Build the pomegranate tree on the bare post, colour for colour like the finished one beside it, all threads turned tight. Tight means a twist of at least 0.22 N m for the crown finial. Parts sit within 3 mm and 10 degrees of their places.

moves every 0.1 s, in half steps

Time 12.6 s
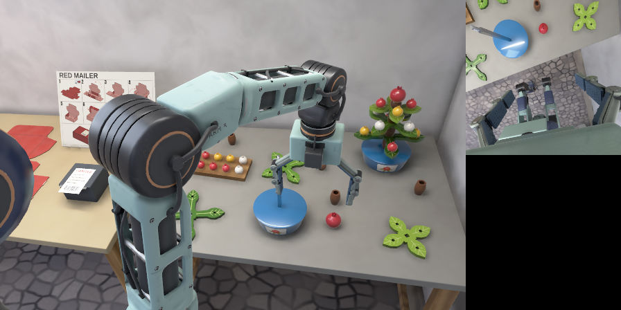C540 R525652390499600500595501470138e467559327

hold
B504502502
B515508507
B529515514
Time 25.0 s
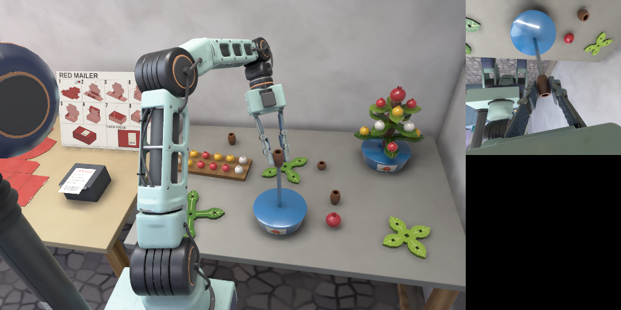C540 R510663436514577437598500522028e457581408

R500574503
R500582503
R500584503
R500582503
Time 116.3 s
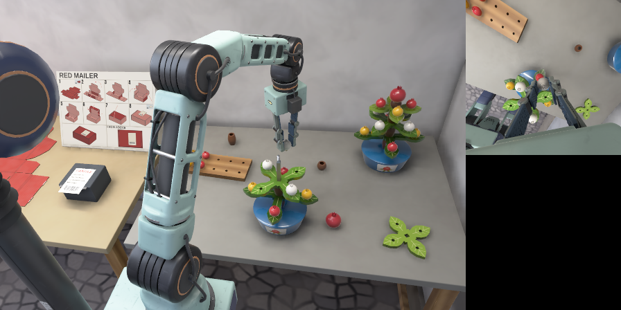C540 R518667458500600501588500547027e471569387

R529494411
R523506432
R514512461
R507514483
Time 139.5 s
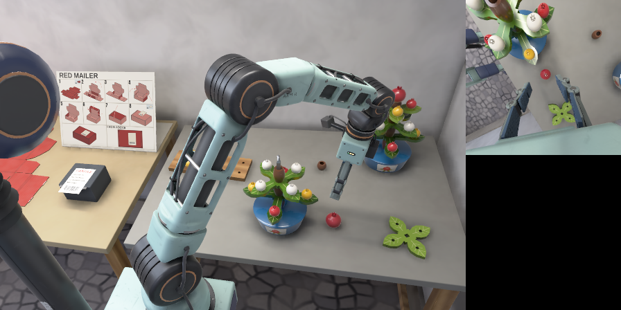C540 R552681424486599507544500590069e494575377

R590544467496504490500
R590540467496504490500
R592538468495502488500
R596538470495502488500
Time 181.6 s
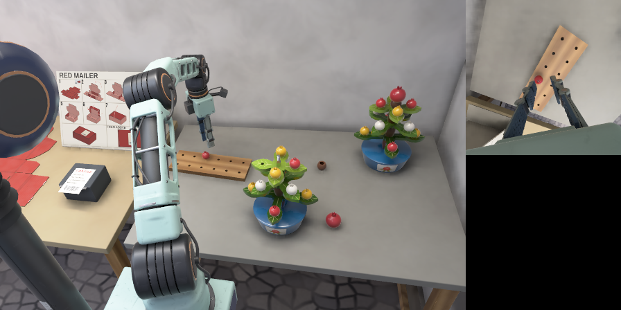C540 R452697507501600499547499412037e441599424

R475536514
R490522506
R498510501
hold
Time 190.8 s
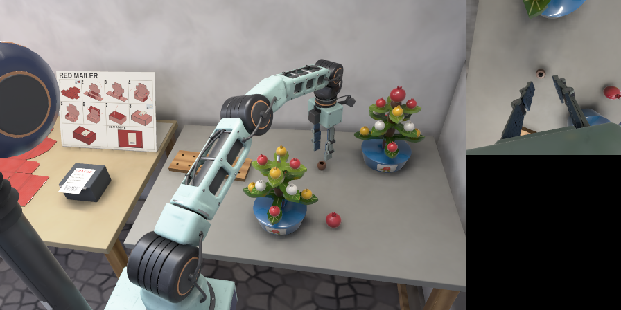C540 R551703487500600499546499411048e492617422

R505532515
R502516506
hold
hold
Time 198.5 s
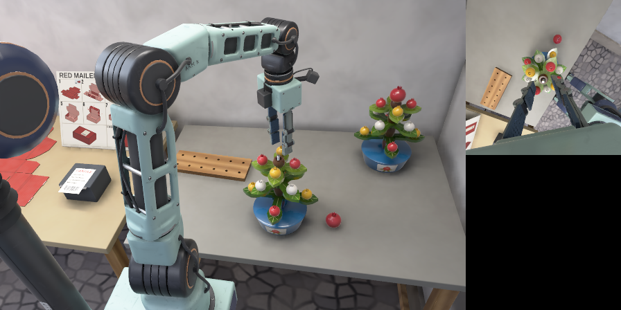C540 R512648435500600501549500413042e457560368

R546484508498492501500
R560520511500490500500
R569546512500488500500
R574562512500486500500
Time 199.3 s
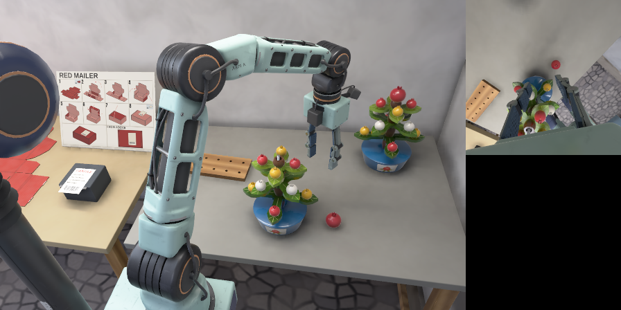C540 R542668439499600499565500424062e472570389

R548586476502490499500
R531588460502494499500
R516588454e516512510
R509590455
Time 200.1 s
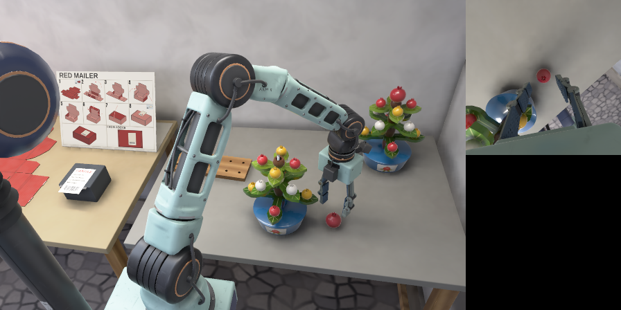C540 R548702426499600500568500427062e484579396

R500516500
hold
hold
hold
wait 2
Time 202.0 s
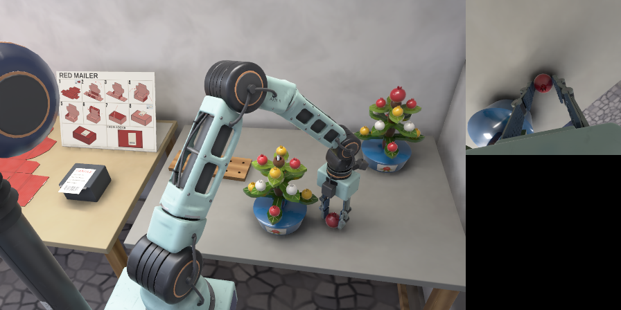C540 R549716426500600500568500427046e489585401

hold
hold
R500488500
R500468500
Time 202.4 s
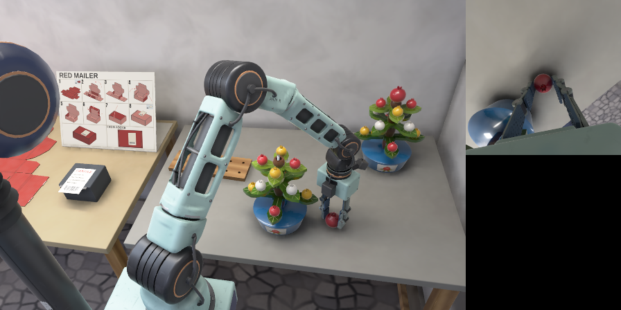C540 R548715426500600500568500427044e489585400

R501446504500494500500
R505430512500480500500
R506426516499468498500
R507438518499464498500
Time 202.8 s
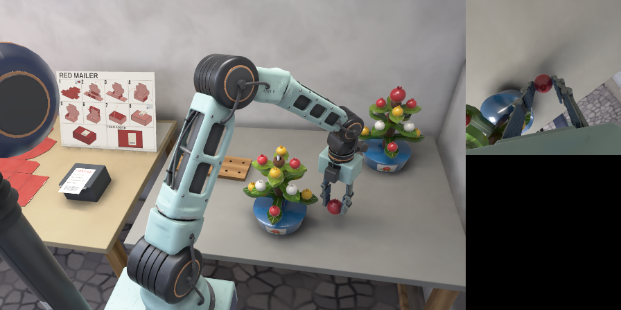C540 R549701428500600500577500437044e485579396

R506452516500462500500
R509458516500462500500
R509460516500462500500
R507460518498462501500
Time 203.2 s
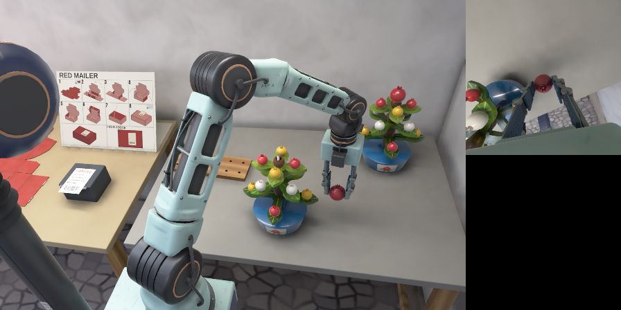C540 R551692432500600500591500458044e484577393

R507460518500462500500
R506462519500462500500
R504460520500462500500
R503460519500462500500
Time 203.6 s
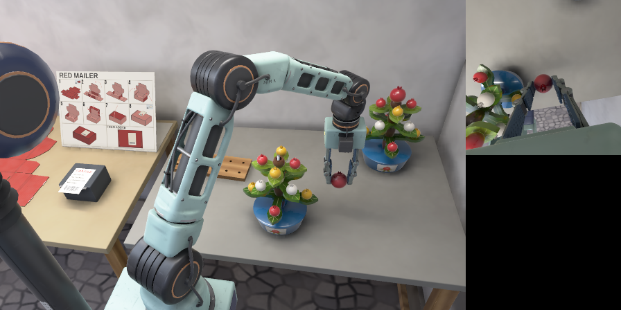C540 R552683436500600500599500489044e485577391

R499458517500462500500
R494458518500462500500
R492460518500462500500
R488462516500462500500
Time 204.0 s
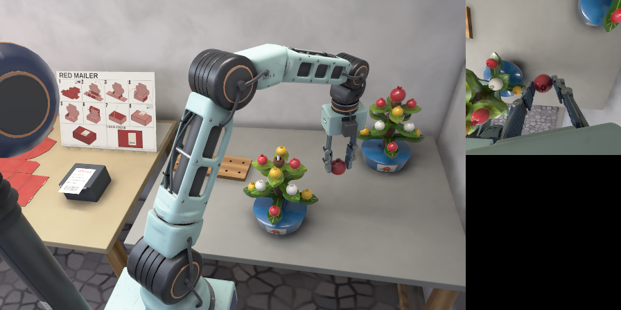C540 R551674440500600500598500518044e484575389

R483462514500460500500
R478462514500460500500
R476466513500462500500
R472468511500462500500
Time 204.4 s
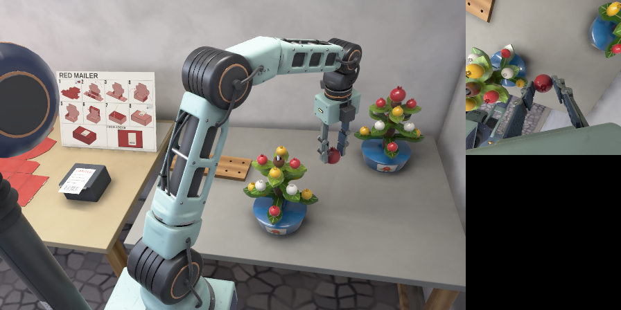C540 R547666443500600500589500546044e482573387

R469468511500462500500
R467472508500462500500
R466472506500462500500
R464472505498462501500
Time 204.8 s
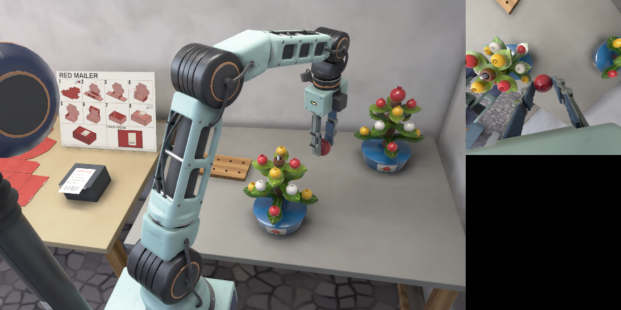C540 R540660445500600501572499570044e479570384

R463474503498462501500
R463476500500462500500
R462476496500462500500
R461476494498460501500
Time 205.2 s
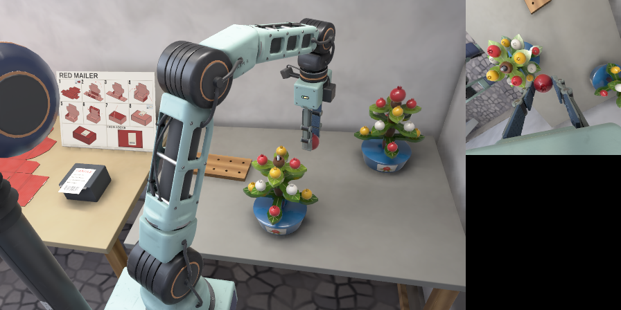C540 R532654445500600500549500587044e474567379

R462478493498460501500
R464478489500462500500
R463480485500462500500
R461480486500462500500
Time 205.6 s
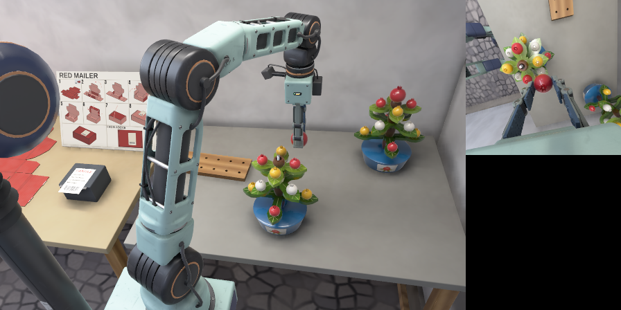C540 R525650443500600500524500597044e470564374

R463482485498462501500
R463484482498462501500
R460486479500462500500
R459486477500462500500
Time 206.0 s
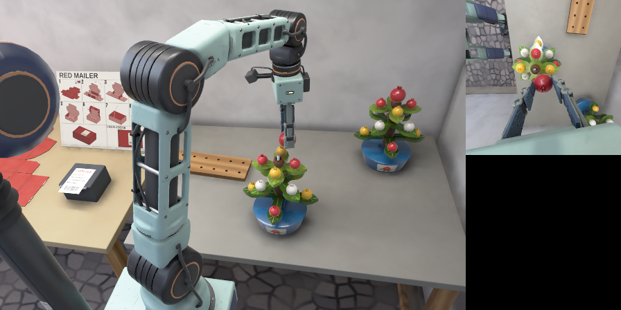C540 R515646439500600500492500600044e464561368

R455488476500464500500
R451496474498468501500
R460504479498478501500
R480512489498490501500
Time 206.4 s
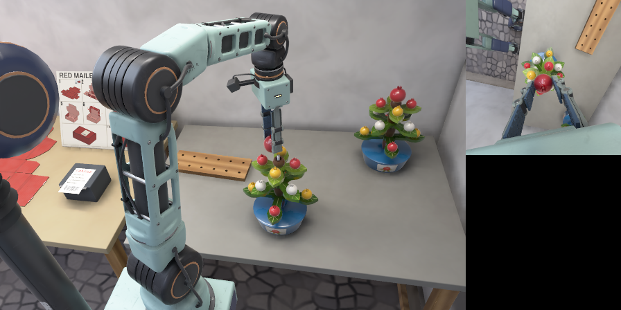C540 R506645434500600500470500595044e458559361

R492512497498496501500
R497506500
hold
hold
hold
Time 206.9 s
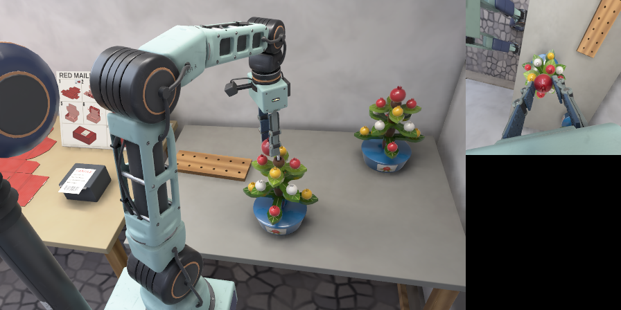C540 R505647433500600500468500595044e458559360

hold
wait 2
R515502505
R529506509
R528512508
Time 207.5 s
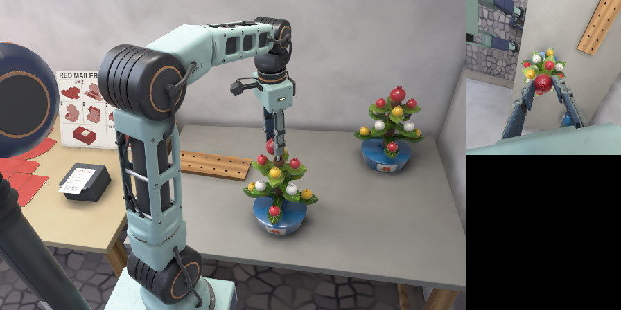C540 R509648435499600500468500595044e460559362

R518514506502500499500
R508514503
R503512500
R500512500
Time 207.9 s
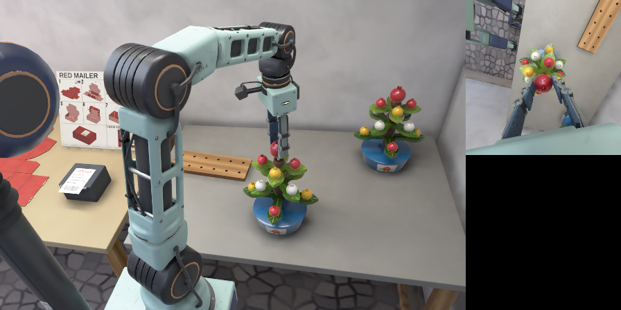C540 R510651435500600500468500595044e461560364

R500512500
R500512500
R500512500
hold
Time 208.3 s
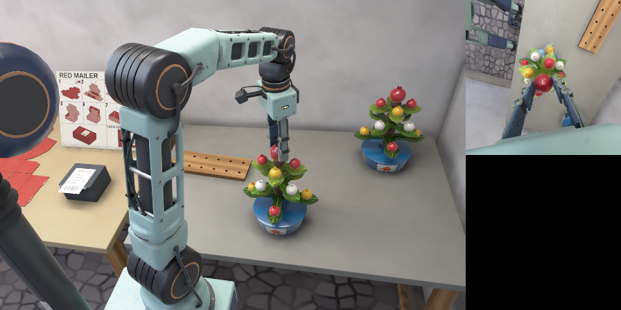C540 R510653435500600500468500595044e462560364

hold
hold
R500502500500534500500
R500502500500570500500
R500502500501594502500
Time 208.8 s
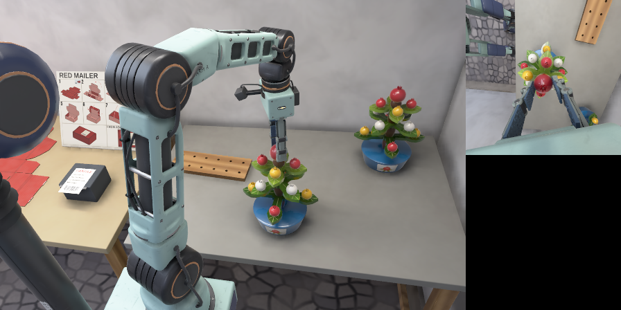C540 R510653435500600500484500599044e461560365

R500502500501604502500
R500504500503608500500
R500504500503610500500
R500504500503608500500
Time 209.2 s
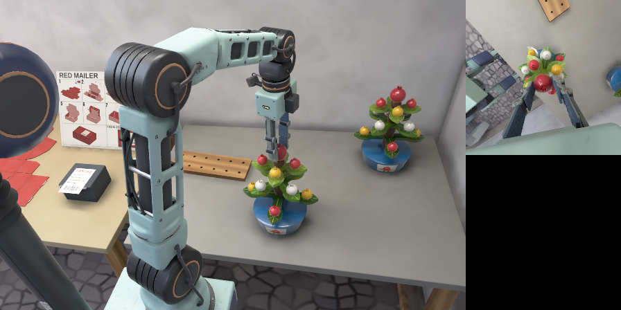C540 R510653435500600499557500582044e461560365

R500504500503612500500
R500504500502610499500
R500504500502610499500
R500504500502610499500
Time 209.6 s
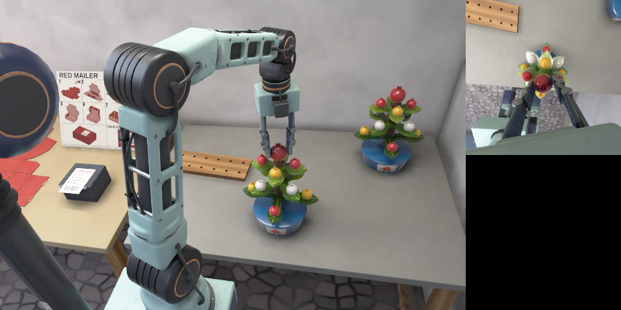C540 R510653435499600500600501503044e461560365

R500504500502610499500
R500504500502610499500
R500504500502608499500
R500504500500610500500
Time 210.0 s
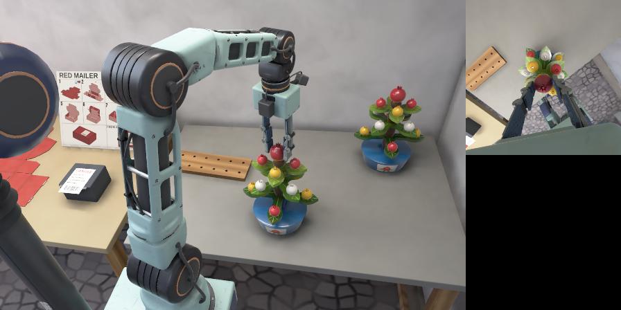C540 R510653435500600500578500437044e460560365

R500504500501610502500
R500504500501610502500
R500504500501610502500
R500504500503610500500
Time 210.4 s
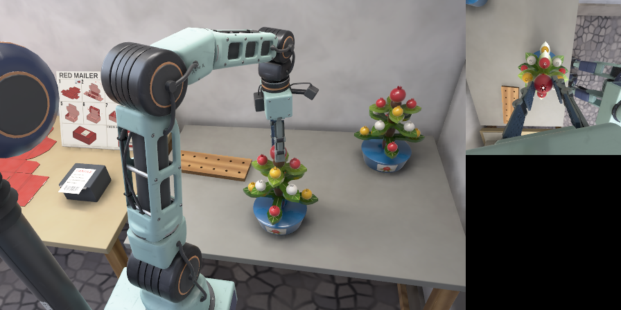C540 R510653435500600499497499400044e460560366

R500504500503610500500
R500504500503610500500
R500504500503610500500
R500504500503612500500
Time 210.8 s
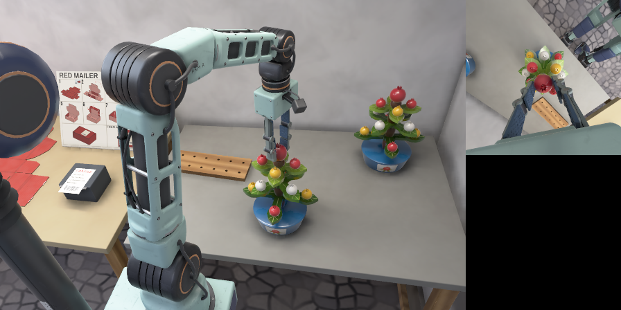C540 R510653435500600499433499426044e459560367

R500504500503612500500
R500504500502610499500
R500504500502608499500
R500504500502600499500
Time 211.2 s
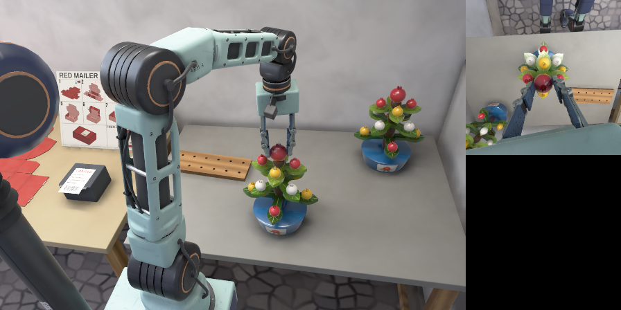C540 R510653435499600500400499509044e459560367

R500504500502582499500
R500504500500550500500
hold
hold
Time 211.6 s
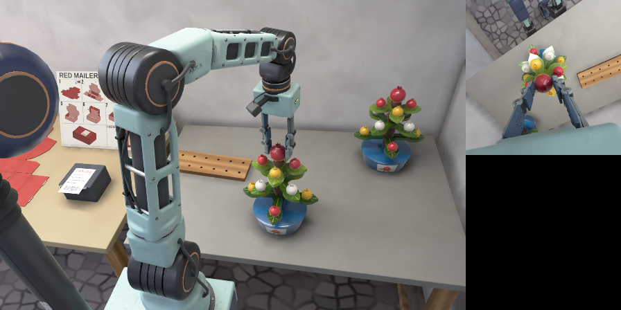C540 R510653435500600501412500547044e458560367

hold
R500504500499500498510
hold
hold
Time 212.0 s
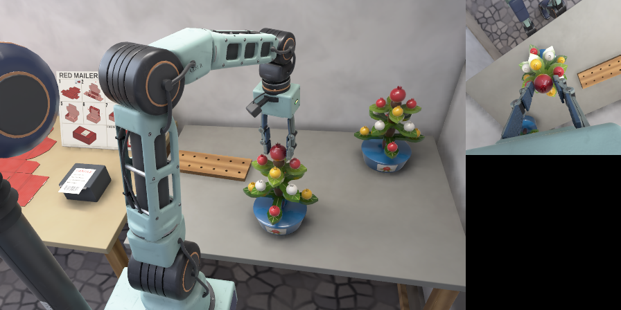C540 R510654435500600500412500547054e458560367

R500500500500500500500
R500500500500482500500
R500500500500450500500
R498500501500422500500
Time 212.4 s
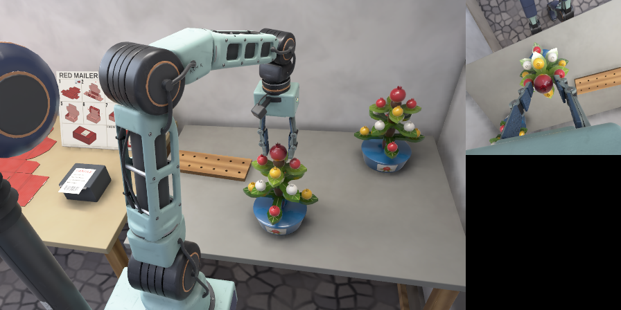C540 R510654435500600500403500524054e459560367

R500500500499406498500
R500500500499398498500
R500500500500394500500
R500500500500396500500
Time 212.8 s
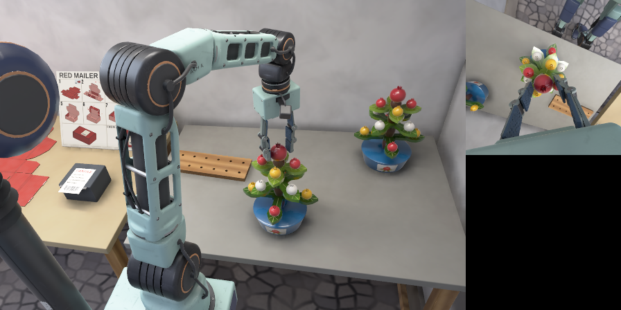C540 R510654435500600500413500450054e459560366

R500500500499394498500
R500500500499394498500
R500500500500394500500
R499500498498394501500
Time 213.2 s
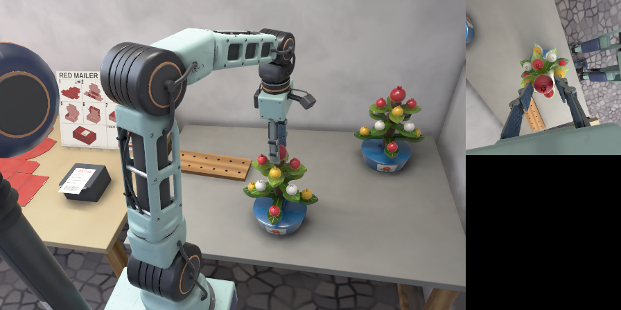C540 R510654435500600500475500403054e459560366

R499500498499394498500
R500500500499394498500
R500498500499394498500
R503500500500396500500
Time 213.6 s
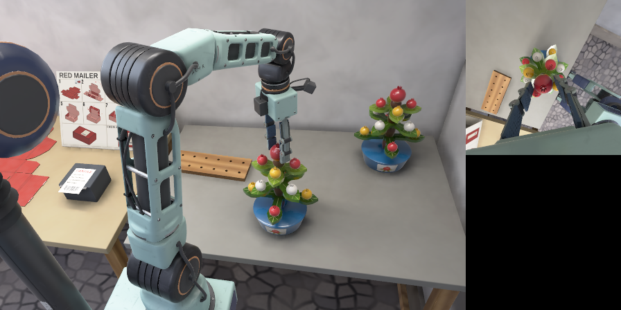C540 R510654435500600500551500414054e460560366

R502500499500394500500
R502500499497394500500
R500500500499394498500
R500500500499392498500
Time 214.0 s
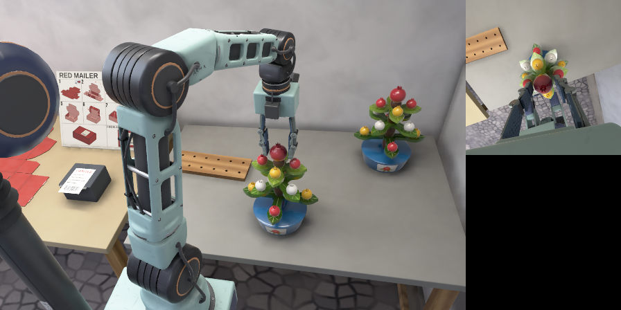C540 R510654435500600500595500467054e460560365

R500500500499396498500
R501500502499394498500
R501500502500392500500
R500500500498394501500
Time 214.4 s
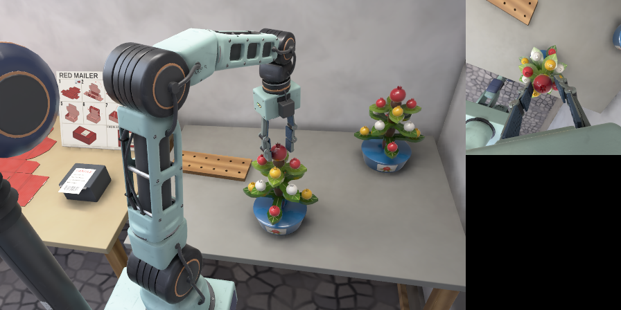C540 R510654435500600500589500545054e461560365

R500500500499396498500
R500500500499394498500
R500500500499394498500
R500500500499398498500
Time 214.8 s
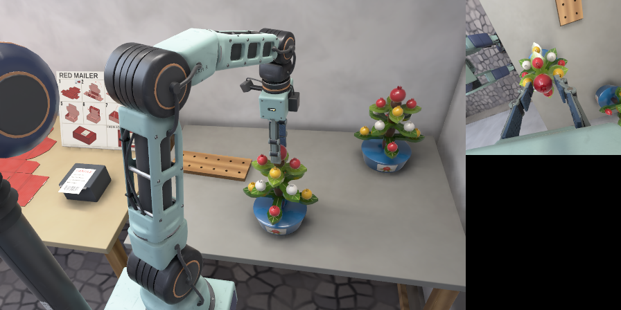C540 R510654435500600500532500595054e461560365

R498500501500410500500
R500500500500436500500
R500500500500470500500
R500500500
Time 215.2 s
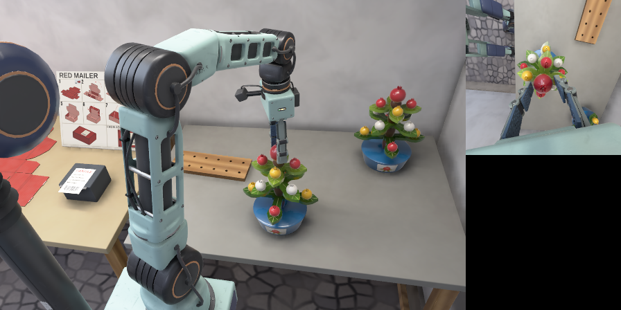C540 R510654435500600500485500599054e461560365

R500500500500500500500
R500500500500500500480
hold
R500500500
hold
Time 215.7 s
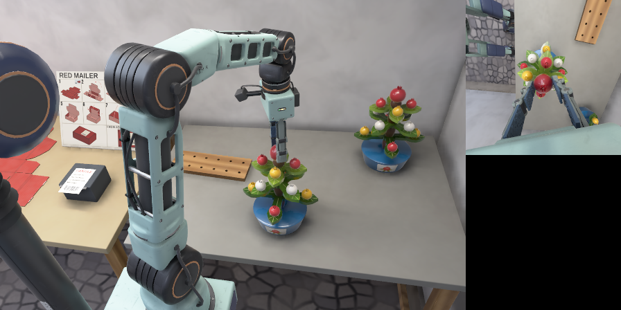C540 R510654435500600500484500599044e461560365

hold
hold
R500500500500506500500
R500500500500534500500
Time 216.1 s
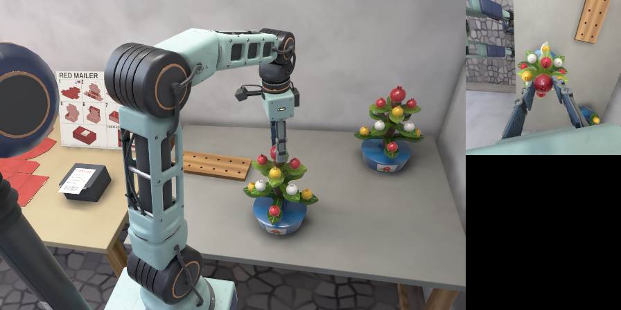C540 R510654435500600500489500599044e461560365

R500500500500566500500
R500500500500590500500
R500500500501604502500
R500500500501608502500
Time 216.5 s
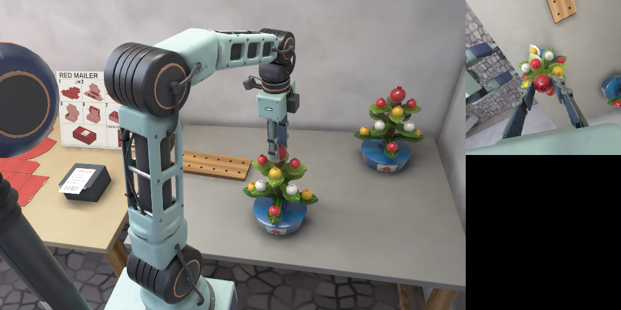C540 R510654435500600500555500584044e461560365

R500500500501612502500
R500500500503610500500
R500500500503608500500
R500500500500608500500
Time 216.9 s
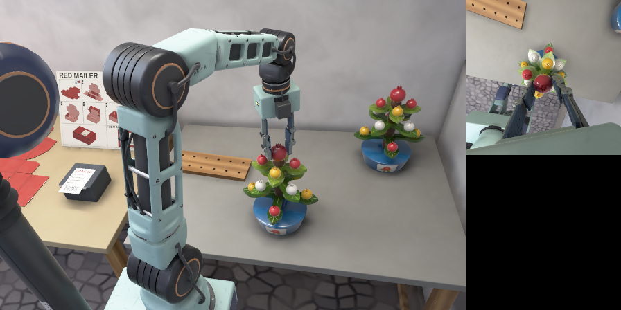C540 R510654435500600500599500517044e460560365

R500500500500610500500
R500500500500608500500
R500500500503610500500
R501502502503608500500
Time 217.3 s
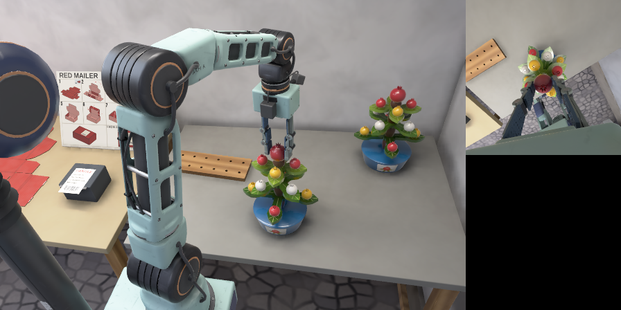C540 R510654435500600500580500440044e460560366

R501502502501610502500
R501502502501610502500
R501502502503610500500
R501502502503610500500
